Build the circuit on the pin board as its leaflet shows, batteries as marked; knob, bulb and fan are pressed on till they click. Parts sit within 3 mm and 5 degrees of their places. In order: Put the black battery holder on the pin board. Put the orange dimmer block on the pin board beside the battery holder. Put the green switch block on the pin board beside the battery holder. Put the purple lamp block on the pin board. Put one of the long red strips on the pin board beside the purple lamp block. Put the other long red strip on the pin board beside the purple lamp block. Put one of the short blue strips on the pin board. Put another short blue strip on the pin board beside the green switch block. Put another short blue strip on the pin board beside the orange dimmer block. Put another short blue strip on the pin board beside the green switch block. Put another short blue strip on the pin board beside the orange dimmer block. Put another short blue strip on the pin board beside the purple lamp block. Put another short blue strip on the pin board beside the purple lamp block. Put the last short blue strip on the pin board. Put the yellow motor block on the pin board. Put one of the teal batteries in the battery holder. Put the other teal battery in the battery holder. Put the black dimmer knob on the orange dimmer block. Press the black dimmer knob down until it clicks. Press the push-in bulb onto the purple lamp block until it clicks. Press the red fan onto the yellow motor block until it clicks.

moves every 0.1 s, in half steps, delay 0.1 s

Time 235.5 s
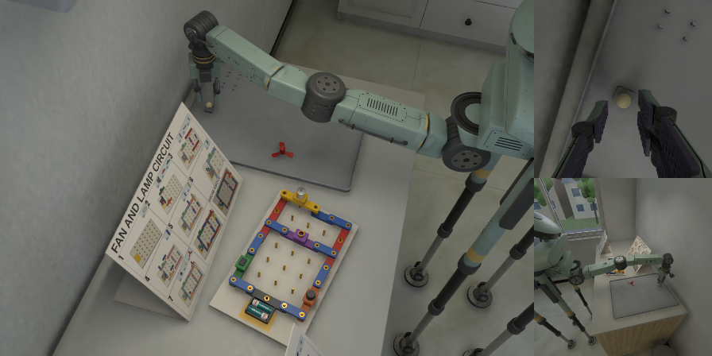C555 R467795526500600500599500511033e543745479

R500506500
R502522500
R502534500
R500532500
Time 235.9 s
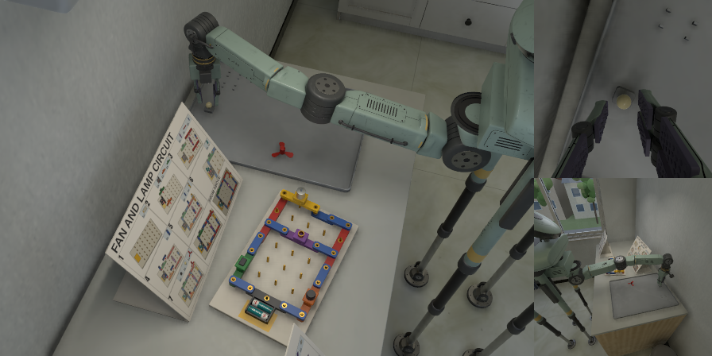C555 R467797526500600500599500511033e542746478

R500520500
hold
hold
R500500500500500500477
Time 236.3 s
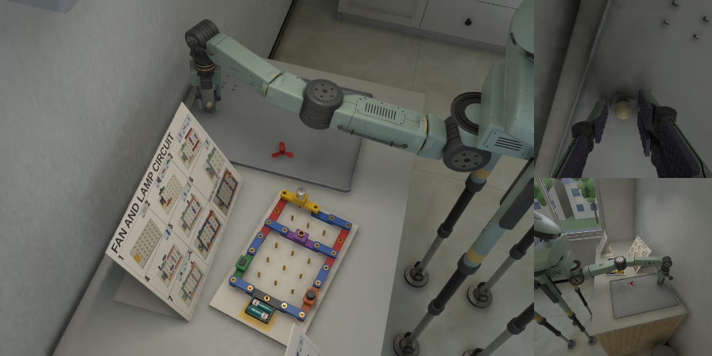C555 R467802526500600500599500511033e542748476

hold
hold
hold
hold
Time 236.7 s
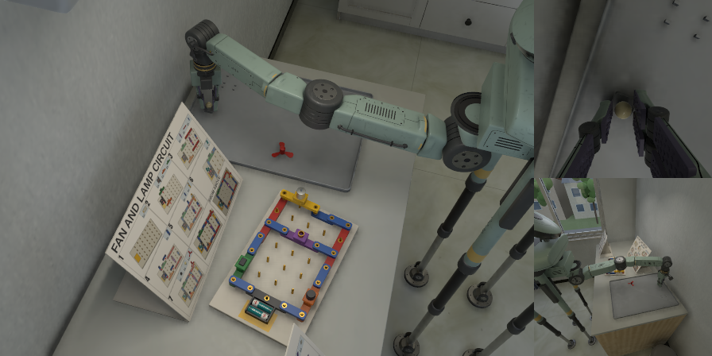C555 R467802526500600500599500511019e542748476

hold
hold
R500500500500500500492
R500498500
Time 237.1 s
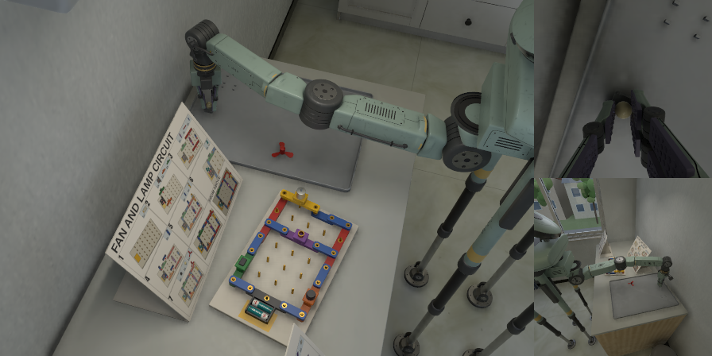C555 R467802526500600500599500511017e542748476

R500490500
R500480500
R500468500
R500460500
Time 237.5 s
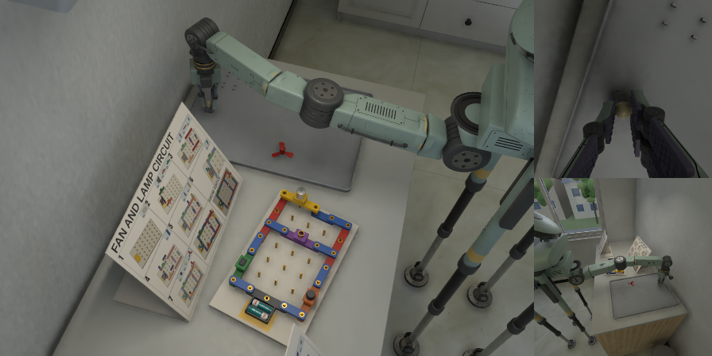C555 R467800526500600500599500511017e542747477

R500468500
hold
hold
hold
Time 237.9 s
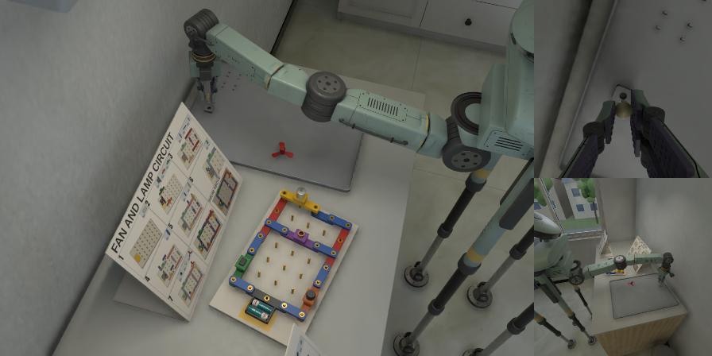C555 R467794526500600500599500511017e543744479

R506476490
R513452478
R528454456
R542472436
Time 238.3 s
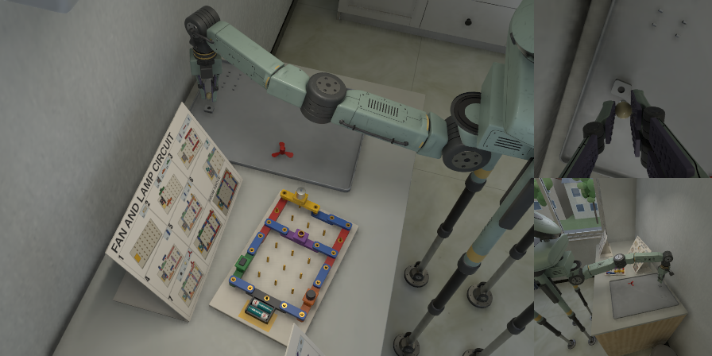C555 R469789524500600500599500511017e542741474

R551486422502502500500
R556490416
R558492416
R558494416499502496500
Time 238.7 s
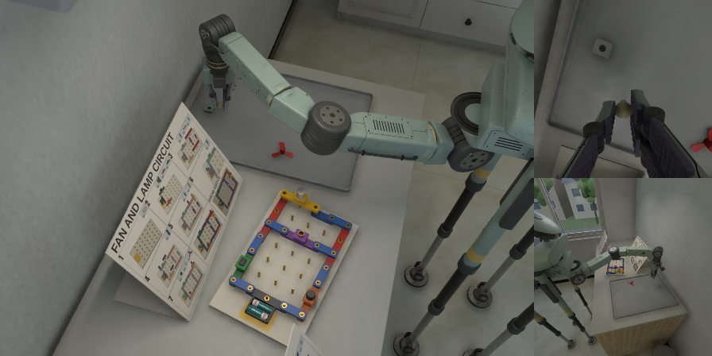C555 R479785509498600500599501510017e543737445

R555494414
R557492412
R557492412500502498500e541502406
R557494412
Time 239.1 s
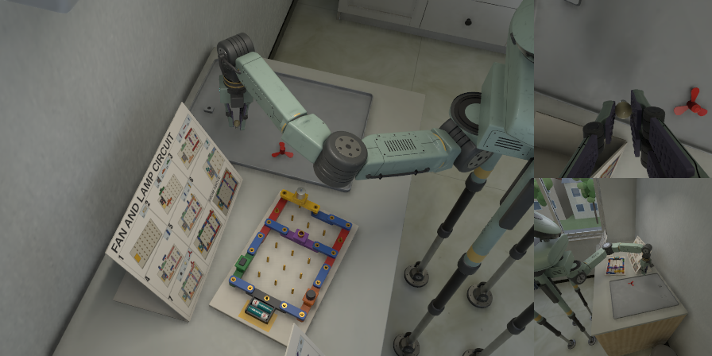C555 R491783490499600500600501509017e550735422

R555496414
R556494416500502498500
R551494424
R542496436
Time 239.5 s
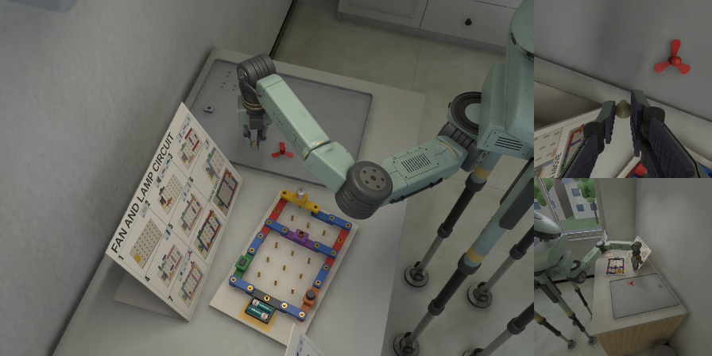C555 R504782472499600500600501508017e561735403

R525498459
R509498485
R501500498
hold
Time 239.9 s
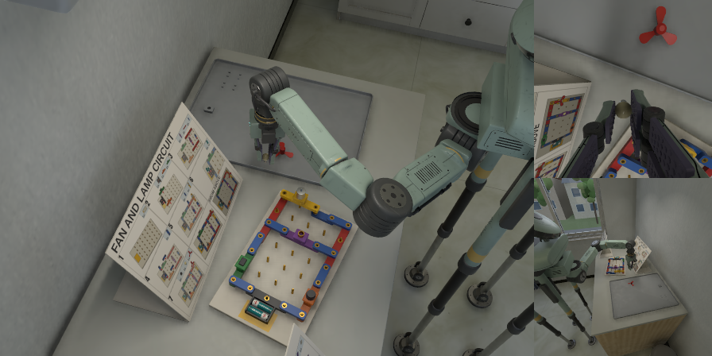C555 R510781463500600500600500508017e568736395

hold
hold
Re502494500
Re509472502
Re516452504
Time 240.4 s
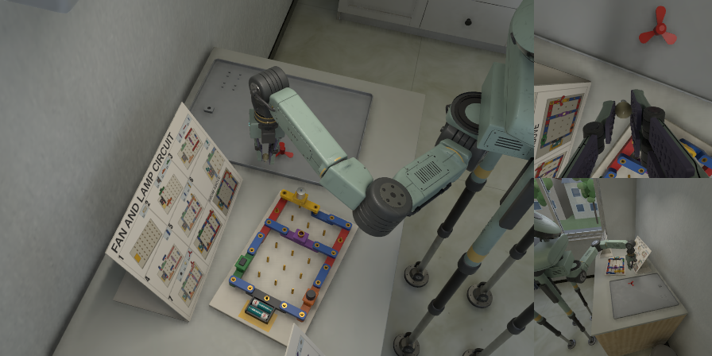C555 R510781463500600500600500508017e568735395

Re516446508
Re516454506
hold
hold
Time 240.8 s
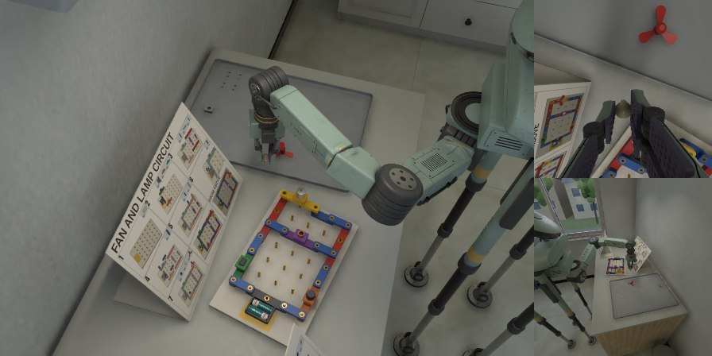C555 R510781463500600500600500508017e571725397

hold
R499500471500502500500
R501500438
R504500415
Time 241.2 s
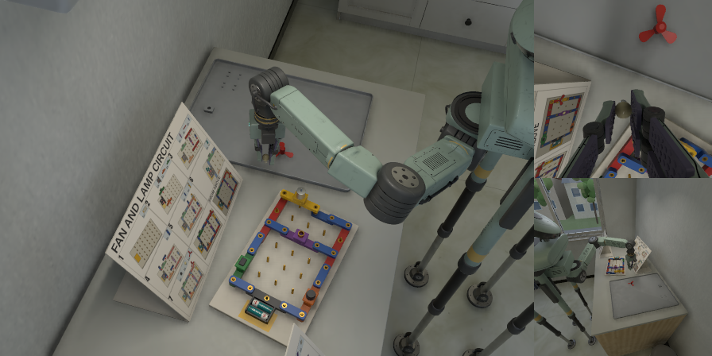C555 R510781461500600499600500507017e572725396

R509500403
R519500403500502498500
R530500404
R543500407500502500500
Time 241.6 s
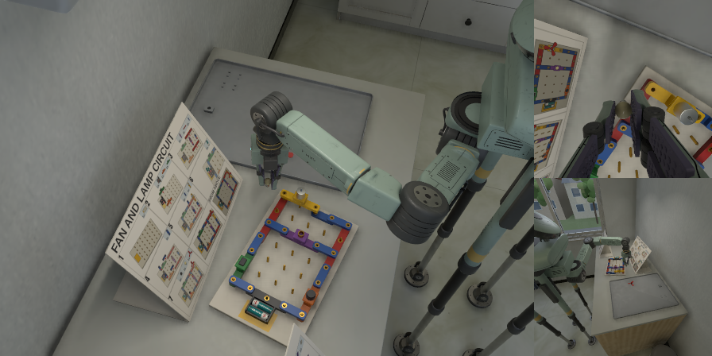C555 R512781441500600500600500506017e583727386

R556500416
R566500424
R570506433500502498500e587502468
R557522449
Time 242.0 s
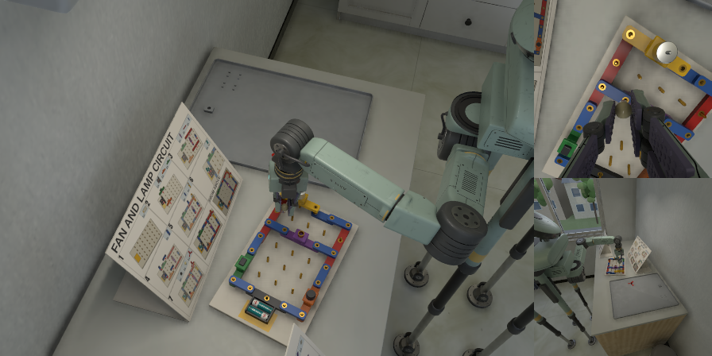C555 R523781423499600500600501505017e601729376

R538534468
R517528486
hold
R500500500
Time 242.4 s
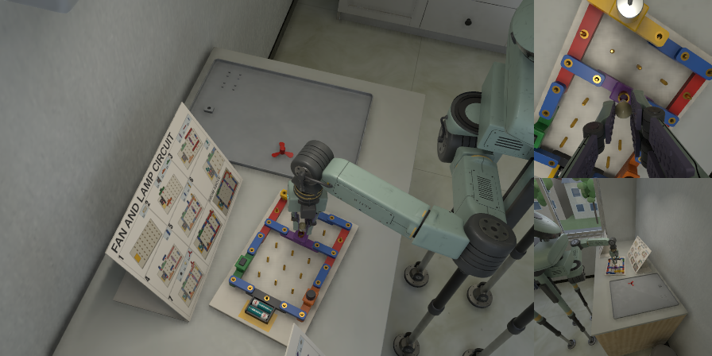C555 R532786415500600500600500504017e612731372

hold
R500502500
R500510500
R502516501499500502500
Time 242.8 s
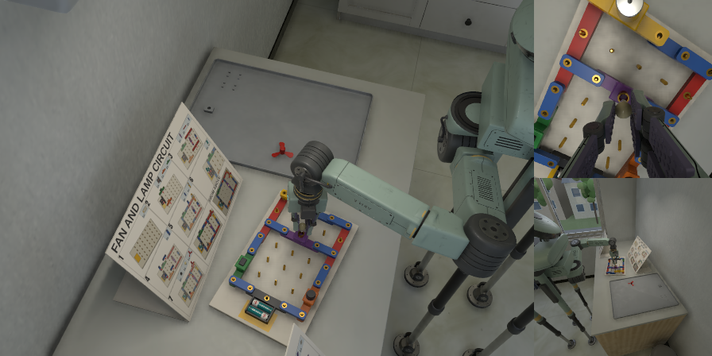C555 R532787415500600500600500504017e612731372

R502516500
R500512500
R498512500
R500510500
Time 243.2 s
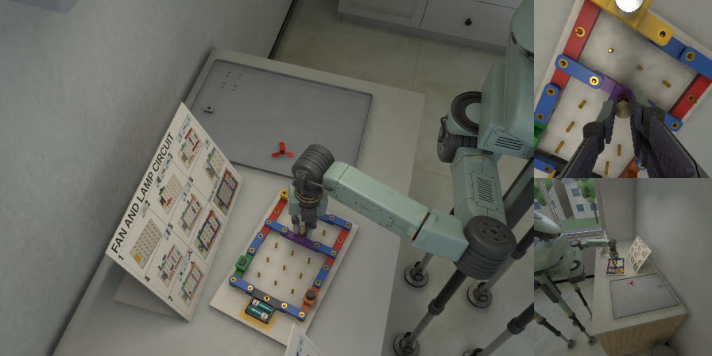C555 R532790415499600500600501504017e612733372

R500506500
hold
hold
hold
R500506500
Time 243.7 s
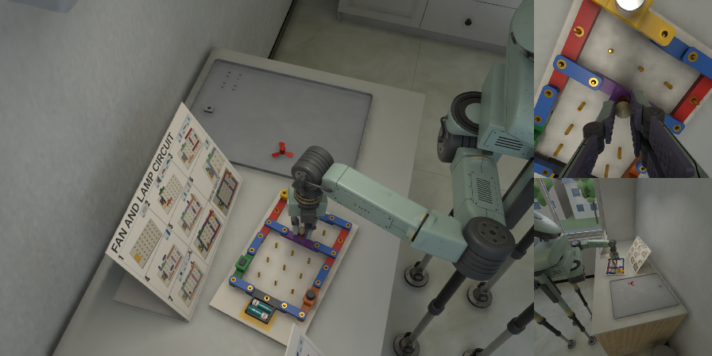C555 R532791415499600500600501504017e612733372

R500514500
R500518500
R500522500
R500528500
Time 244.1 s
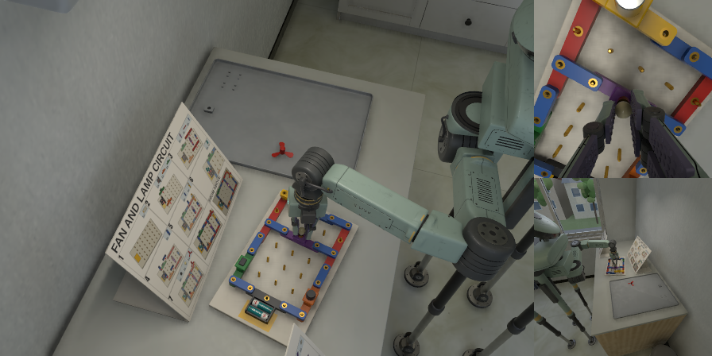C555 R532792415499600499600501504017e612734372

R500534500
hold
hold
hold
R500524500
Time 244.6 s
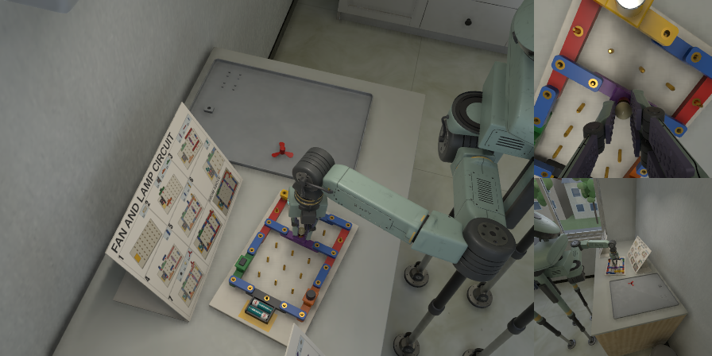C555 R532793415498600499600502504016e612734372

R500514500
R502502500
R502494500
R502492500
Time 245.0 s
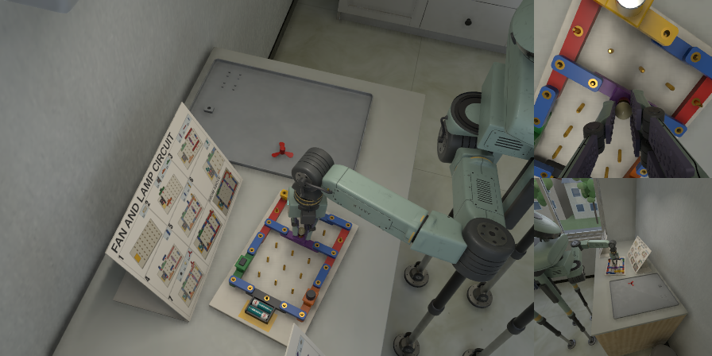C555 R532792415499600500600501504016e612734372

R500494500
hold
hold
hold
R500504500
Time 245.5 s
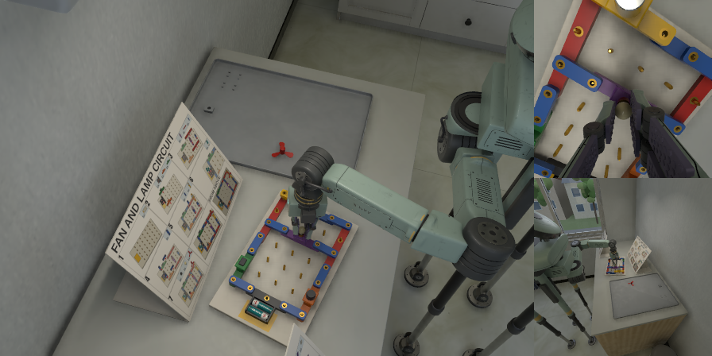C555 R532792415499600500600501504016e612733372

R500508500500500500511
hold
R500502500
hold
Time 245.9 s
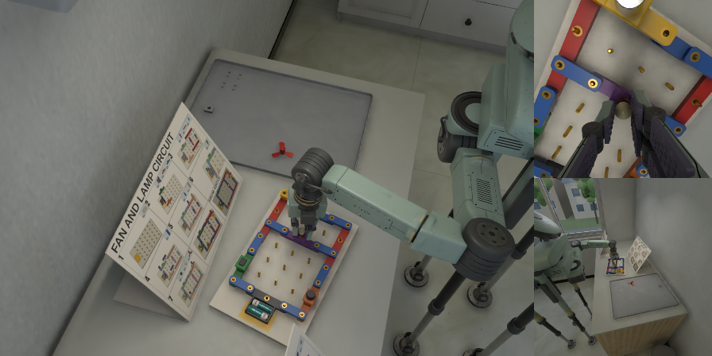C555 R532793415499600500600501504021e612734372

R500500500
R500492500
R500482500
R499460502
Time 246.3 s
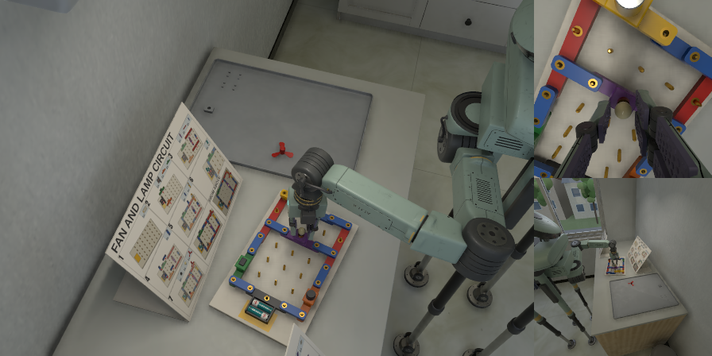C555 R532792415499600500600501504028e612734372

R497442511
R486448543
R475468574500502498503
R469486592
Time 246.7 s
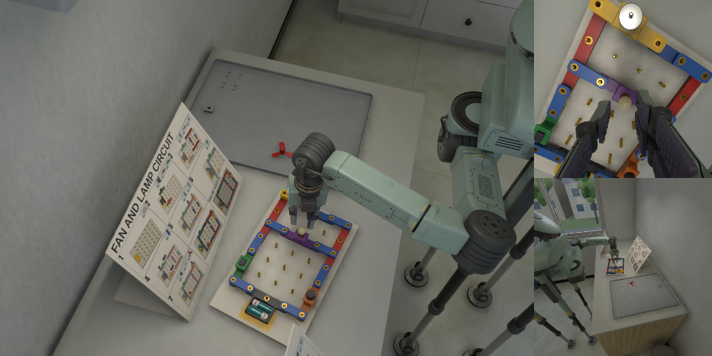C555 R531782419499600500600501504028e610729374

R468498598
R469502600
R471502602e419506538
R477502600e419522538
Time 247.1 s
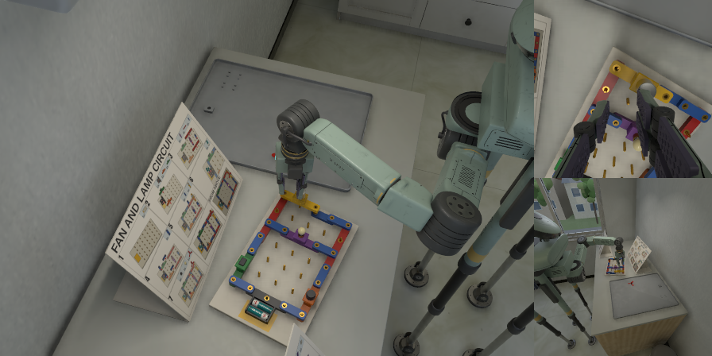C555 R524780440500600499600500504031e593724381

R479504600
R482504601
R488502604
R497504604
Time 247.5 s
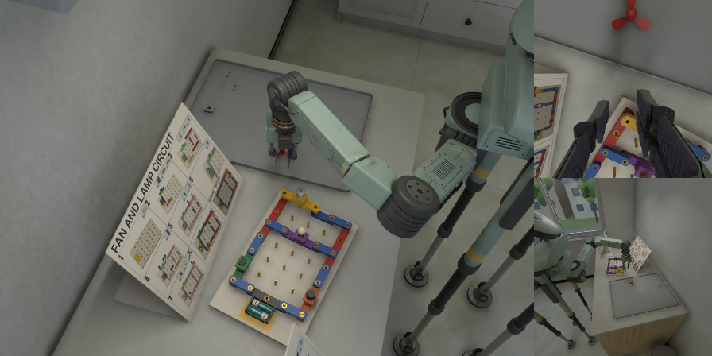C555 R520781462500600499600500504031e576726392

R505508598
R514524583
R518544564
R511560536
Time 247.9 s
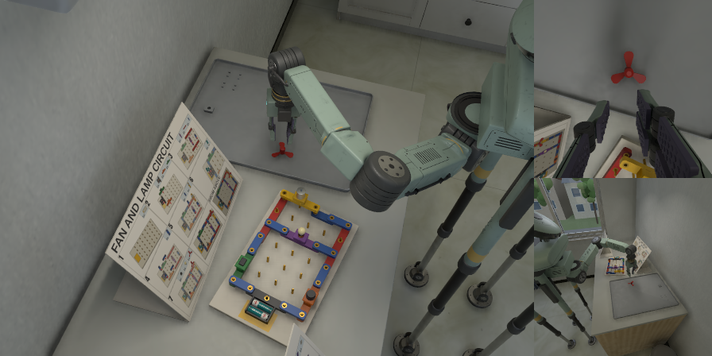C555 R520783483500600499600500504031e564725404

R505566513
R500542500502500500500
R500514500
hold
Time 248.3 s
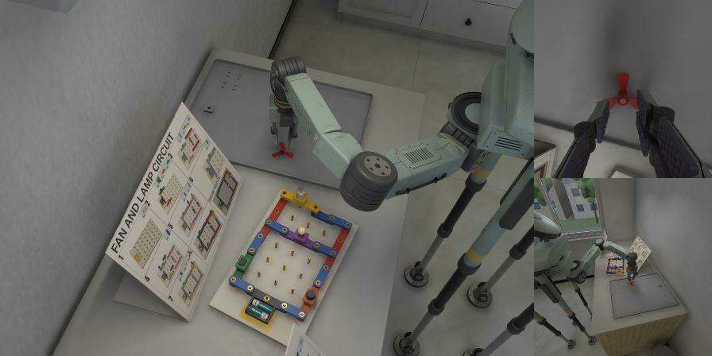C555 R522795488500600499600500504031e560729406

hold
R500520498
R500538498
R500536500
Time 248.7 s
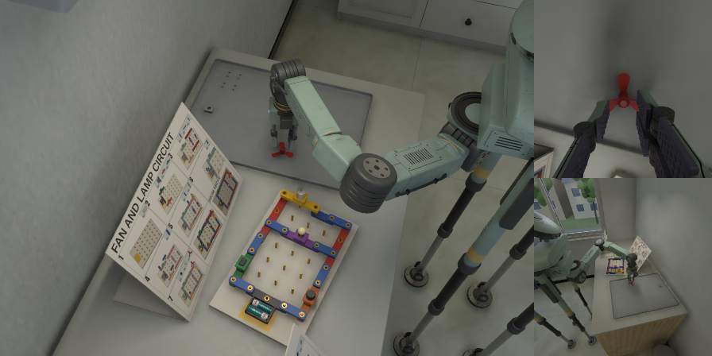C555 R522798487500600500600500504031e560730406

R500524500
R502512500
hold
hold
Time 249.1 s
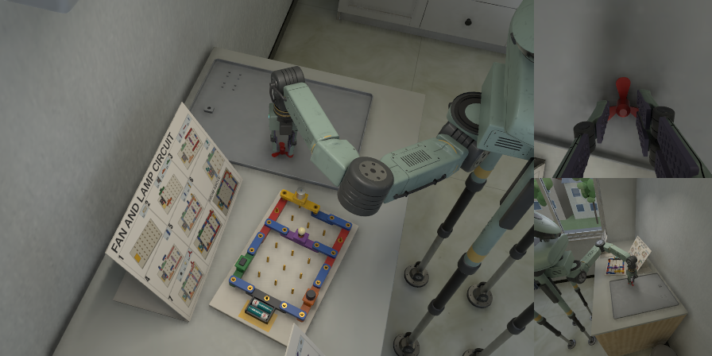C555 R522803487500600500600500504031e559733406

R500500500500500500478
hold
hold
hold
hold
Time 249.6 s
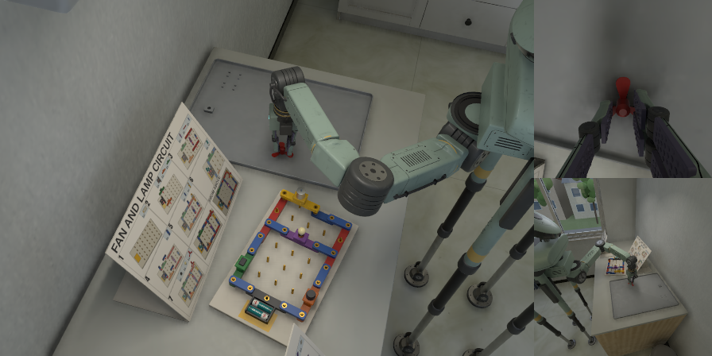C555 R522803487500600500600500504020e560733406

hold
hold
R500500500500500500494
R500498500
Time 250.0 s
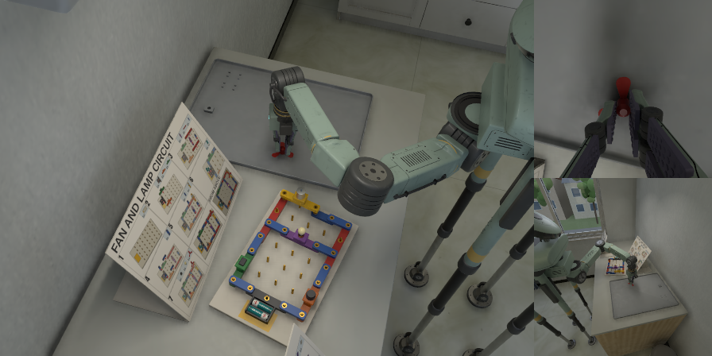C555 R522803487500600500600500504014e560733406

R500490500
R500478500
R500464500
R500458500
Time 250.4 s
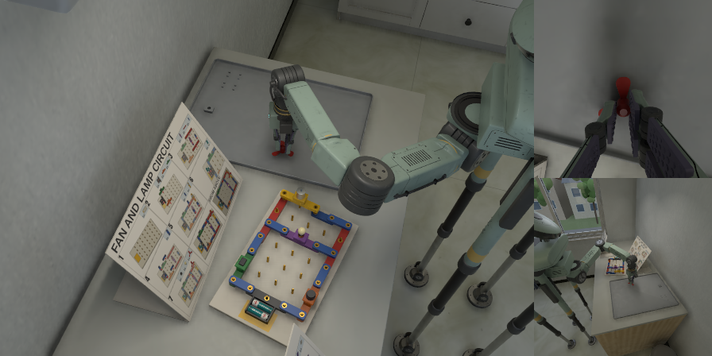C555 R522800487500600500600500504014e560732406

R500472500
hold
hold
hold
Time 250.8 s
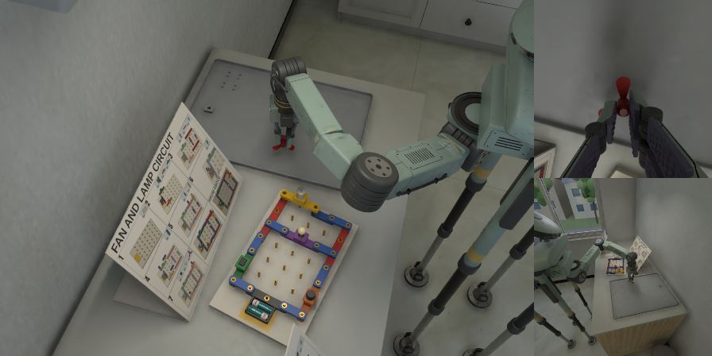C555 R522795487500600500600500504014e561729406

R500470500
R499440496
R496424484500492500500e512486491
R494428467500480500500e514502480
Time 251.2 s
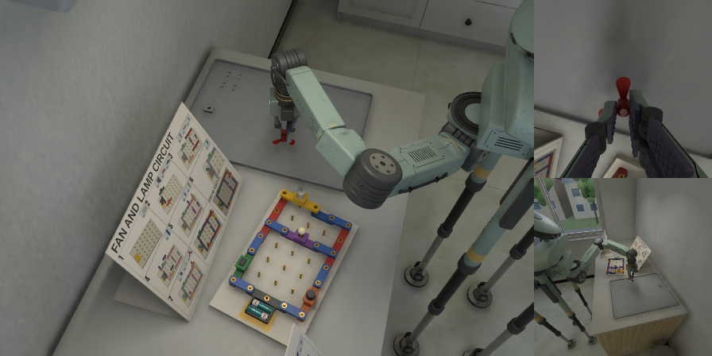C555 R522786487500600500600500504014e562726406

R493450436500462500500
R493476413500448500500
R500488401500440500500
R511492401500438498500
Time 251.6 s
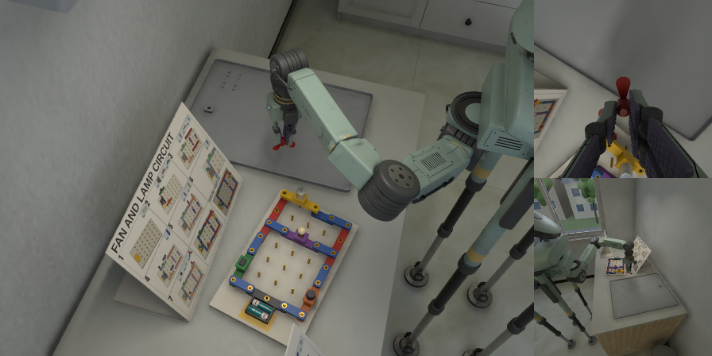C555 R520777472500600500594500535014e569725398

R522492404500440498500
R532490406500440498500
R542490411498440500500e574514447
R546494419498442500500e573522451
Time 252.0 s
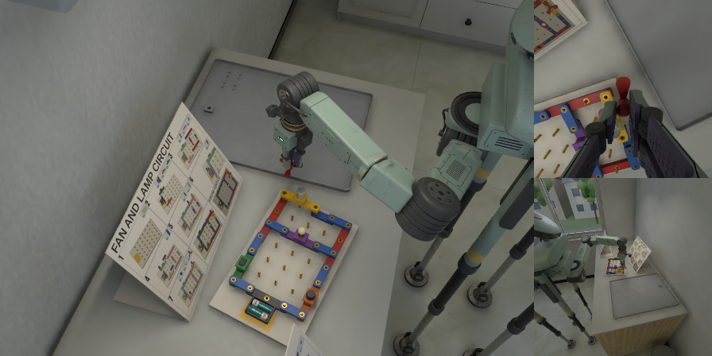C555 R526775451500600500569500573014e585722387

R537516440500460498500
R522534466500480498500
R511528485500492498500
hold
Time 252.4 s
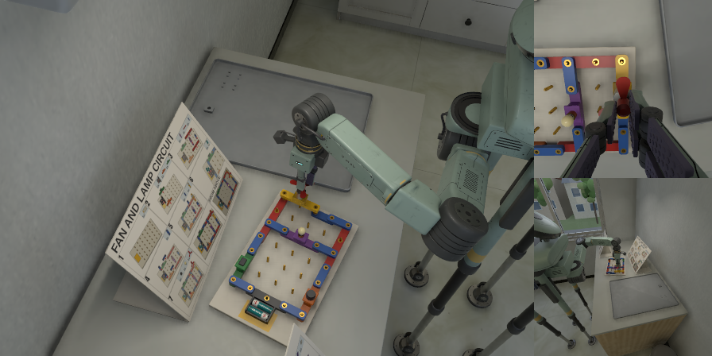C555 R533779440500600500548500588014e598727378

R502504500
R500502502500500500500
hold
R498500500
R498508500
